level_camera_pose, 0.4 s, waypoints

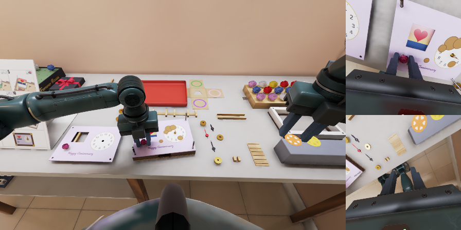R 290 277 224, 0 100 1, 94 0 -34, 36. L -100 416 297, 0 100 0, 99 0 15, 24. Base. Head 0 44. Camera 457, 0 69 72, 100 0 0
R573569306500600501594500466036 L475604324500600500599500515024 B500500500 E500500

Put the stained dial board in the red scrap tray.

L475603324500600500599500515015
